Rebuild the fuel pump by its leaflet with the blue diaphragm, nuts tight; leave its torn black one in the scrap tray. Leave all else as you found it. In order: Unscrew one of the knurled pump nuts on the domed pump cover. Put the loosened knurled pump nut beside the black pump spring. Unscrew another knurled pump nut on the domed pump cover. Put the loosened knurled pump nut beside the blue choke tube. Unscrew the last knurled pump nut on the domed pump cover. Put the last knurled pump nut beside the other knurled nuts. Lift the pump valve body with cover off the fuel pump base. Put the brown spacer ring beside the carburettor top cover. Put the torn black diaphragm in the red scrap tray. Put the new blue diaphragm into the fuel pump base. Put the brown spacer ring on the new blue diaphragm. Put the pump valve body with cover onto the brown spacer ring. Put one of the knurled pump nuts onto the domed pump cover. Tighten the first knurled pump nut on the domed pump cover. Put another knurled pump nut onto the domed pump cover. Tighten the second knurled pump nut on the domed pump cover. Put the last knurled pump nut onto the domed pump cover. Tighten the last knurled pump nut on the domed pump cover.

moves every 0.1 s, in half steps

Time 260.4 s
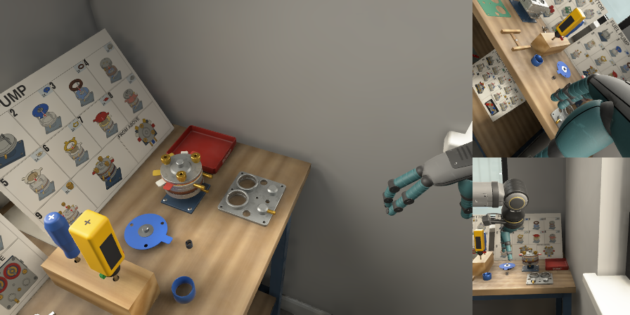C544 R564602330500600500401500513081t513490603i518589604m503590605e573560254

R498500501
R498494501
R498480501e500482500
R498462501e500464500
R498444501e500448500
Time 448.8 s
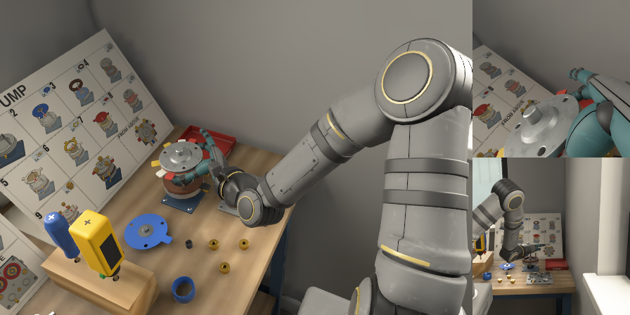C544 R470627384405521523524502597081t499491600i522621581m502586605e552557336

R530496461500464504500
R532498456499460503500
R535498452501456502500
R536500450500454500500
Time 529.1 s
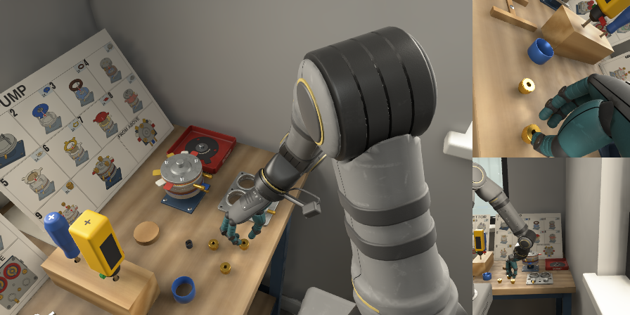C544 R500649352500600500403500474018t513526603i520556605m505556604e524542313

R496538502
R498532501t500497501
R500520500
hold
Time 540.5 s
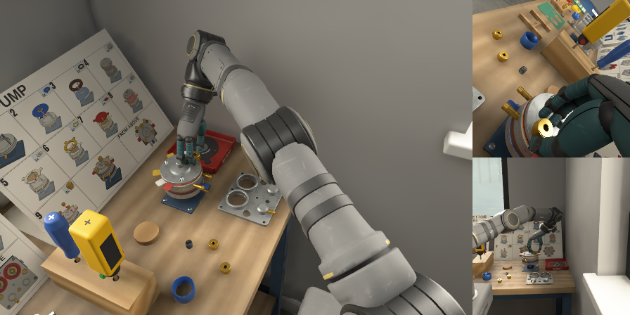C544 R475632393500600500456500410021t512523605i520556606m505557605e513585345

hold
Rt500504500i500494500m500494500
Rt500500499i500498500m500494500
Rt500504499i499497499m500499499
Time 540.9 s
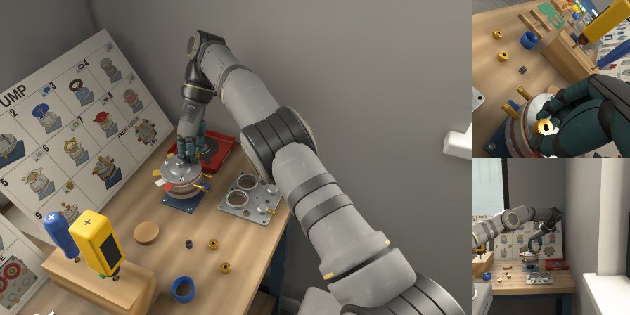C544 R475632393500600500456500410014t512524605i521551606m505551606e513584345

Rt501512497i499494498m500497498
Rt502518495i498492497m500495497
Rt502519494i498491497m500494497
R500500500500520500500m499493497
R499498498500552500500i498490497e493424468
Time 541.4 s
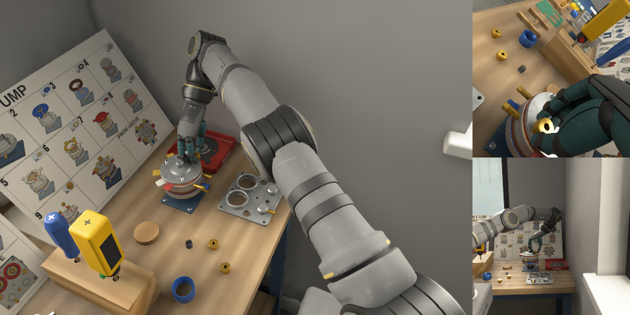C544 R475632393500600500451500413012t513527605i520551606m505551605e513584345

R499498498500584500500
R497498499502608499500t502518494m500493497
R498498501502622499500t502519493i498490496
R498498501502628499500
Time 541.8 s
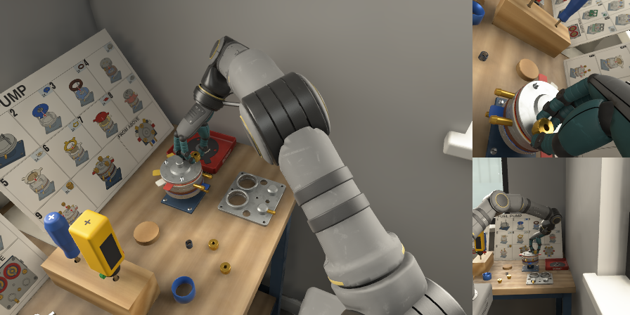C544 R475632393500600500411500454011t512527605i520551606m505550605e513566336

R500498500500632500500e505404413
R498498501500632500500
R498498501500632500500
R498498501502632499500
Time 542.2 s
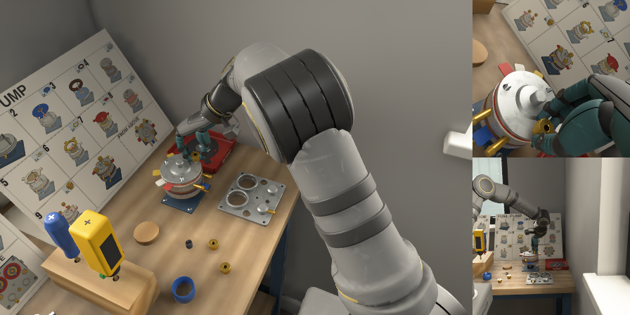C544 R475632392500600499403501525011t511527605i520550605m505550605e513552322

R500498500502632499500
R500498500502632499500
R501500502502632499500e436504407
R499500503502632499500t505519494m500492497
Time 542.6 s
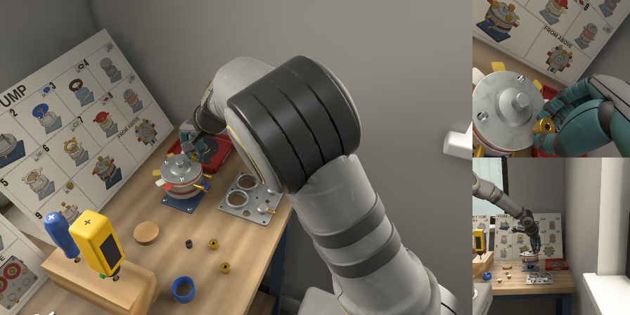C544 R475633392500600498445502584011t511528604i520551605m505552605e510546309

R499498503504632498500
R497492504506632499500
R495492504507632497500
R495492503507632497500
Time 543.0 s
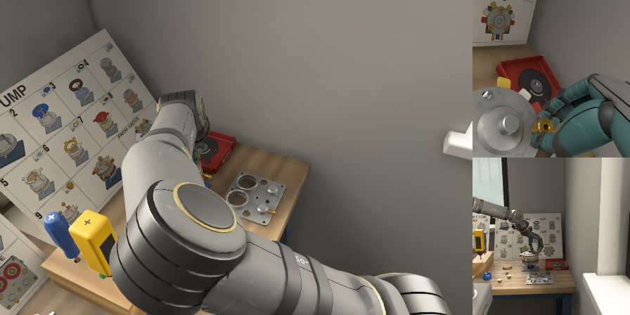C544 R475633392499600498516502599011t512527605i520551605m506551605e488563293

R496494502505634496500
R496496502503634496500e458622551
R499498503503634496500
R499498503501634497500
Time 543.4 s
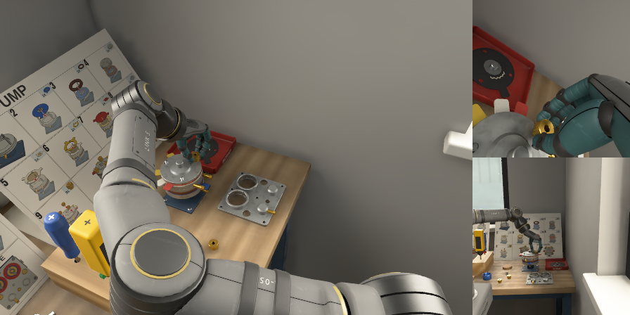C544 R475632392499600500578501562011t510527605i520550605m506552606e479584297

R500500500501632497500
R500500500498628496500t507519493m499490495
R500500500498620496500
R502498499498588496500
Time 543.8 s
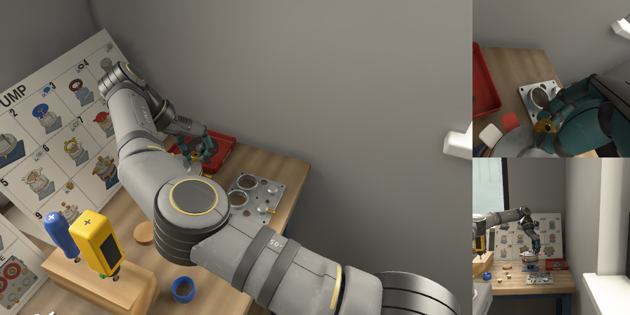C544 R475632393499600501600501497011t511529605i520551605m505553606e484590319

R502498499499552498500
hold
hold
hold
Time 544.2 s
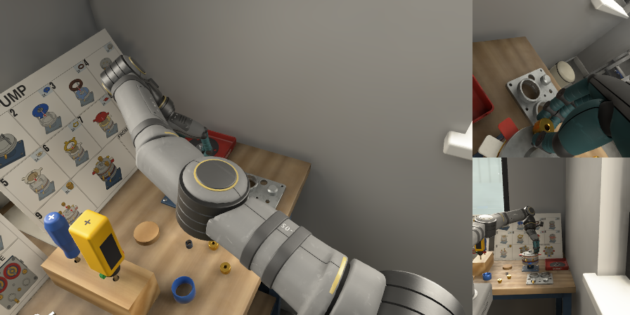C544 R475632393500600501598501482011t512528605i520551606m505552605e490592328

hold
R502498499499496498500t503511496i499494498m500494497
R502498499499488498500t500502500i500499500m500499500
R500498500499466498500t500499500i500501500m500501500
R500498500499442498500t500499500i500502500m500502500e451494419
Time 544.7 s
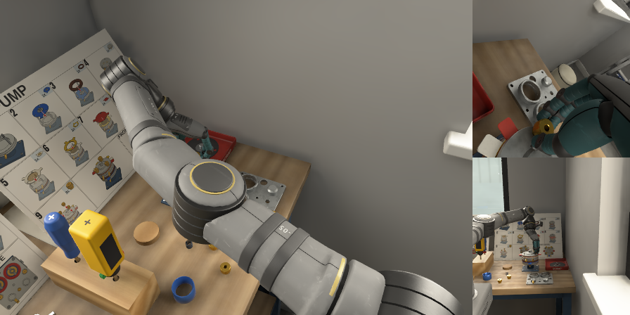C544 R475632393500600501599500487014t511526605i520552606m505553606e488591326

R500498500500408500500t501499500i500502500m500502500
R500496500500380500500t501498500i500502500m500503500e443482352
R502496499499360498500t501496500i500503500m500504500
R501496497501352497500m500504499
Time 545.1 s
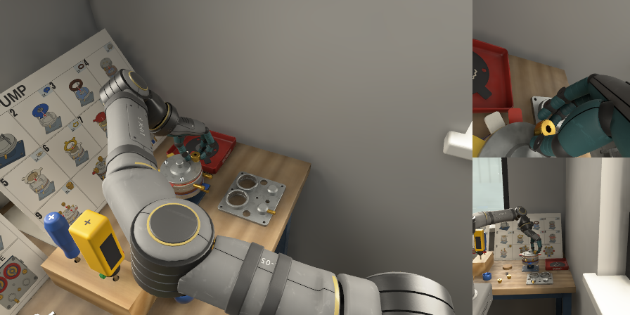C544 R474632393498600499590502544019t512524605i520555606m505556606e479588305

R504496498503350496500t500498500m500501500e505422385
R504498498503350496500m500499500
R504500498504350498500m500498500
R504504498502352499500
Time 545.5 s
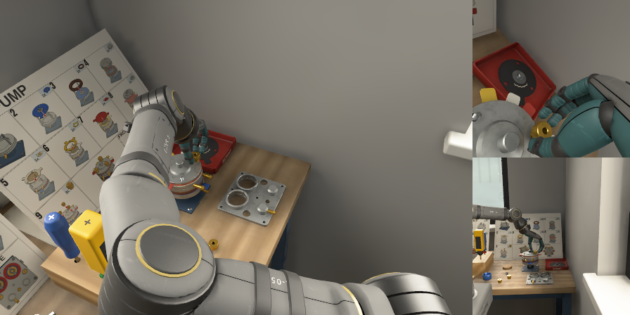C544 R475632393499600499527502596023t512522605i520556606m505557605e483572291

R504506498500354500500
R500502500500356500500e667362613
R496492502503354501500t500501499
R492488502504352503500
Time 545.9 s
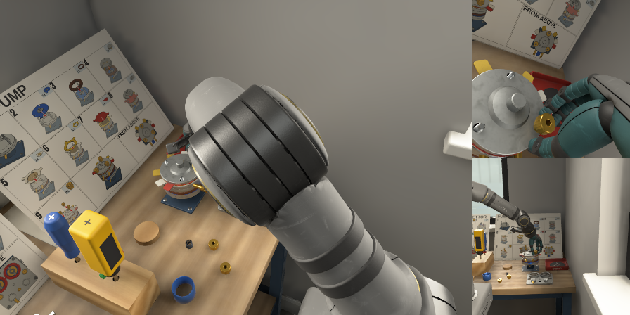C544 R476634392502600497450503586022t512522605i520556606m505557605e506548306

R491488504503348505500
R494488505501348506500e524536597
R497490504499348507500e504560600
R498496501498348505500
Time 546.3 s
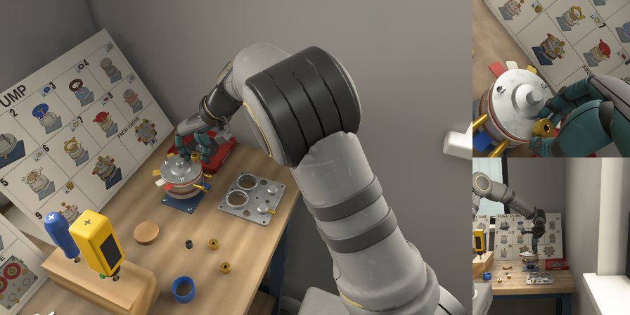C544 R475632392502600501402502521021t512523604i520556606m505557605e514551321

R500498500497348504500
R503498501496350502500
R503500501496362502500
R503500501496376502500
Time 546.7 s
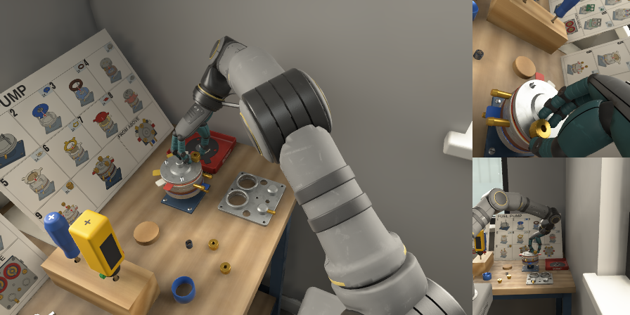C544 R475632393500600502419501442021t512522604i520556606m505555605e513566337

R503502496496394500500
R503504496497428499500
Rm501503501
R502502499499486498500
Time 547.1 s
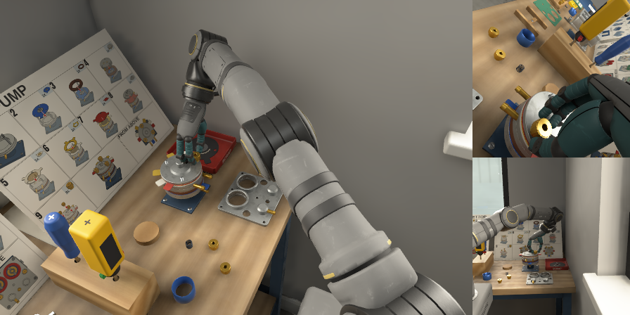C544 R475632393500600500454500411021t512523604i520556606m505555605e513583345

Rm500502501
hold
R500498500500500500500
Rm500499500
Ri500498500
Rt500504501i500494500m500494500
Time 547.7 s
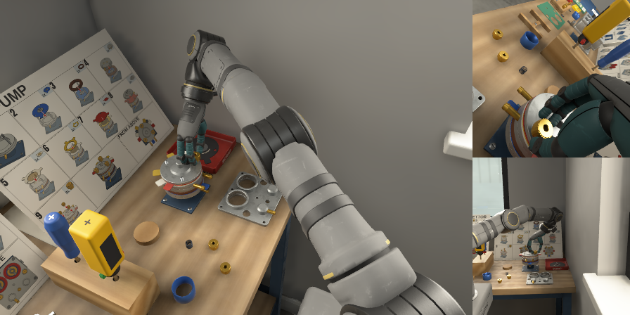C544 R475632393500600500455500410021t512523604i520556606m506557606e513584345

Ri500494500
Rt500505500i500493499m500494499
Rt500501499i500498499m500494499
R500500500t501507498i499496499m500497499
Rt502514496i498493498m499495498
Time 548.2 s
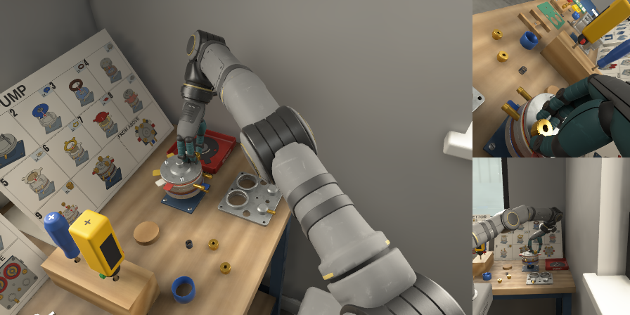C544 R475632393500600500455500410013t512526605i520551606m505551606e513584345

Rt502518494i498491497m499493496
Rt501514496i498492497m500494497
R500500500500520500500
R498498501500552500500
R500498500500584500500t503514496e498392450
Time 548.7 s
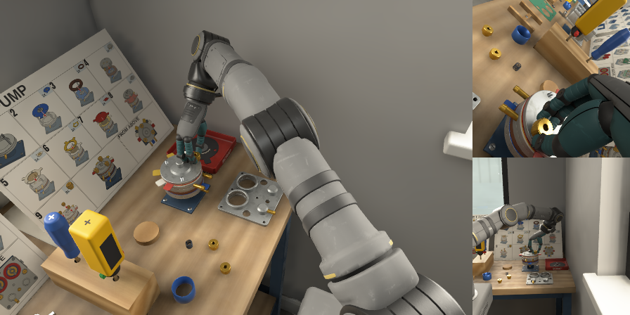C544 R475632393500600500443500418012t511527604i520551606m506551605e513580344

R500498500500608500500
R500498500502622499500t503513496m499495498
R500498500502628499500t502514496
R502498499502630499500t502516495i499491497m499495498
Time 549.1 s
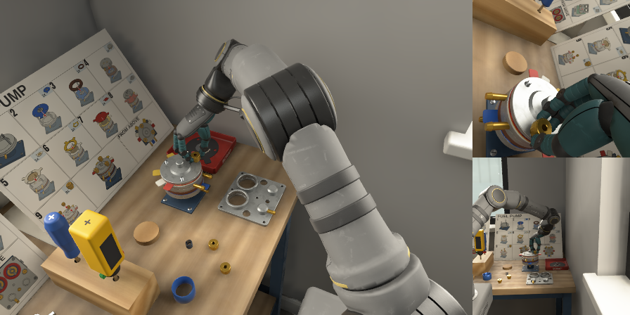C544 R475632393500600500404500471012t512526605i520551606m505549605e513561333

R502498499500632500500t502518494i498490497m500494498
R502498499500632500500t503519493m500494497
R500498500500632500500e499444410
R499498498502632499500
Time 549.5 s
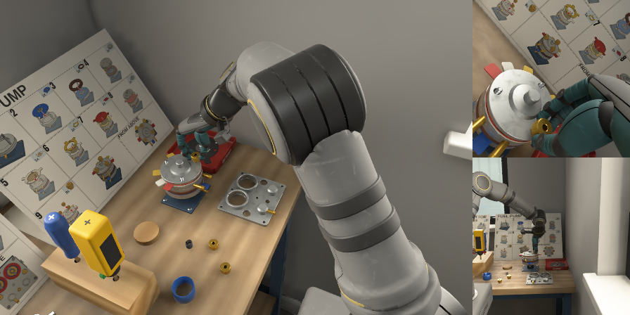C544 R475632393500600499410500543011t511527604i520551606m505549605e515549319

R499500498502632499500
R499500498502632499500
R500502500502632499500i498489496e386544395
R498498501504630498500
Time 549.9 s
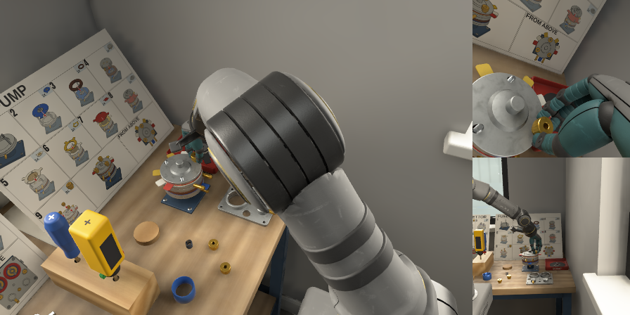C544 R476633392500600497463502593011t512528604i520552606m505550604e507548305

R496494502505630497500
R495492503505630497500t503516495i498487496
R495492503505632497500
R495494503505632496500
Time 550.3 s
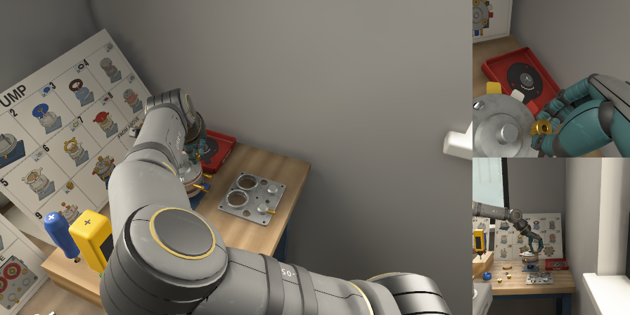C544 R475632392498600499534502594011t511526605i520550606m505549605e484570291

R496496502502634495500t504519493i498490496m499495498
R496498502502634495500e481598585
R500500500500634496500
R500500500500632496500t506518494m500492497
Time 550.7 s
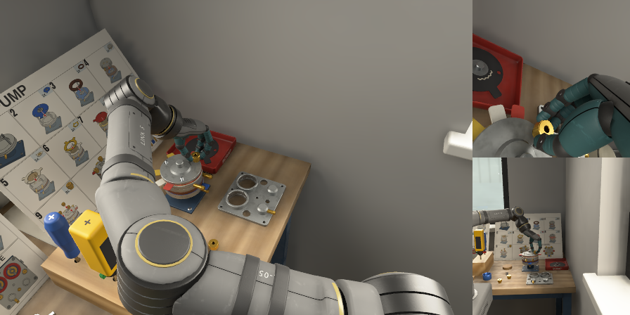C544 R475632393498600500589501546011t510528604i520550606m504552606e479587301

R502500499498626496500
R500502500498620496500m500490496
R502500499498588496500
R504500498496552497500
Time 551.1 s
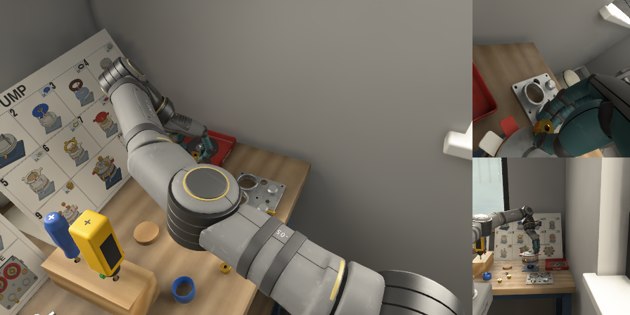C544 R475632393500600501599501487011t511528604i520551606m505552606e487591324

hold
hold
hold
hold
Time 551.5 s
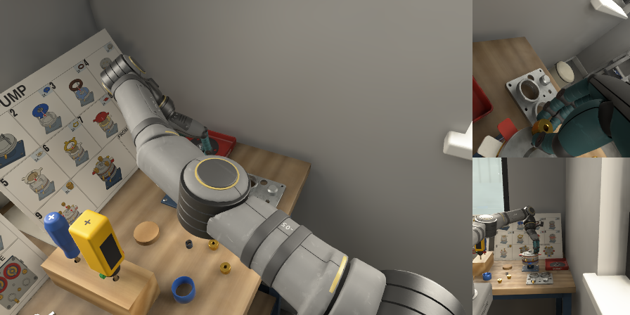C544 R475632393500600500598500482011t512528604i520551606m505551606e491591329

R502500499500496500500t503510497i499493498m500495498
R500498500500488500500t500502500i500499500m500499500
R500498500500468500500t499500500i500501500m500501500
R500498500500442500500t500499500i500502500m500502500e449496416
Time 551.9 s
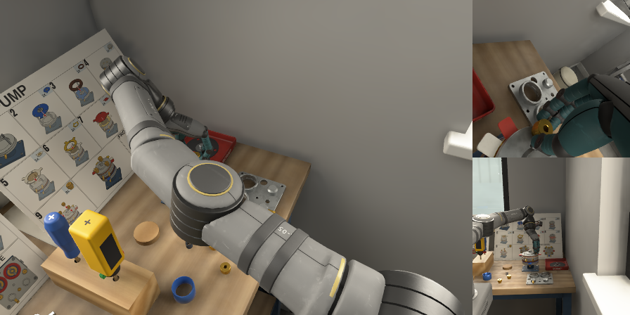C544 R475632393500600500600500491014t512526605i520553606m504552606e489591326

R500498500500408500500t500499500i500502500m500502500
R500496500502380499500t500498500i500502500m500503500
R500496500502362499500t500496500i499504500m500504500
R502496499501354497500t500497499m500504499e482446360
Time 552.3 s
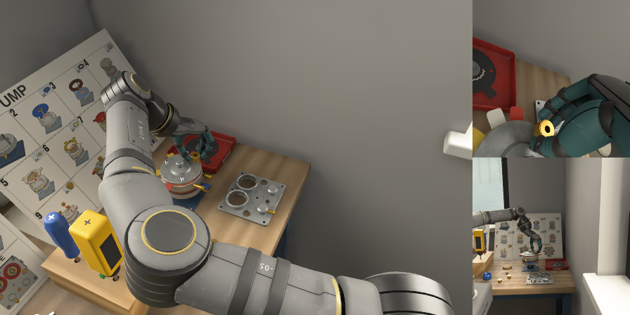C544 R474632393498600499585502553021t512523605i520556606m504556606e479588305

R504498498503350496500
R504498498503350496500m501500500
R504500498504350498500t501500500i501499499
R504504500502352499500m501498500
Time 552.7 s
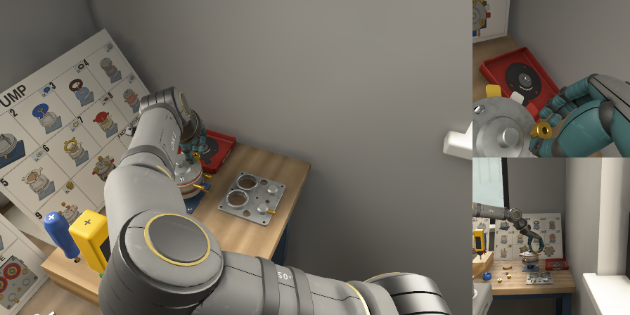C544 R475632392500600498517502599022t512522604i520557606m505557606e483571291

R504506498500354500500e653328584
R502502499500356500500
R498492501503354501500
R495486503503352505500e610464605
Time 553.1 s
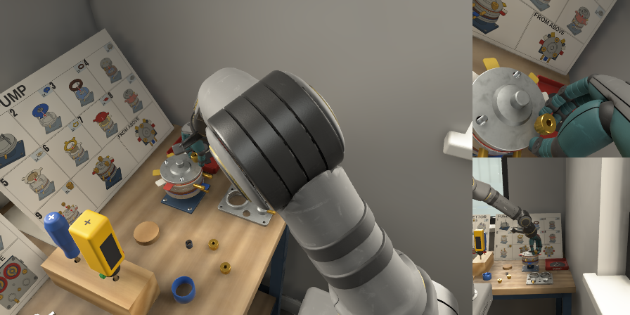C544 R476634392503600498441503581022t513522604i520557605m505556605e507548306

R493486503503350507500e562506597
R493488503502348508500
R495492504501348506500
R499496503497348504500
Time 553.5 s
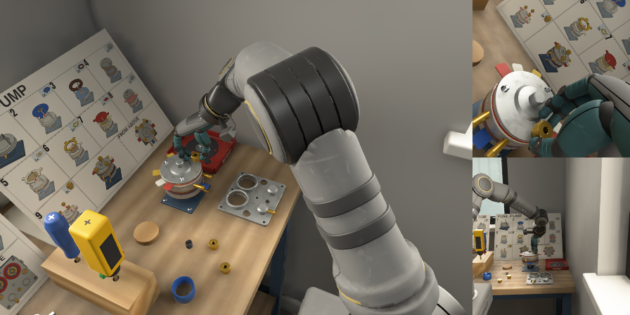C544 R474632392501600501401501510022t513522604i520556605m506556605e514551321

R501498502496350502500
R503498501496352502500
R504500500496362502500
R504500500496376502500
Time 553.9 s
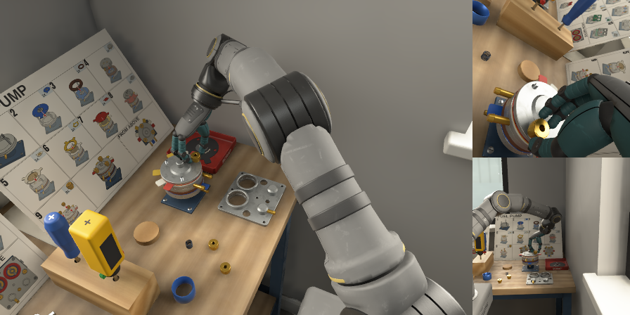C544 R474631393500600501424501435021t513522604i520556605m505554605e513566337

R504502498496394500500
R503504496497428499500
Rm500503500
R504502498499486498500m500503500
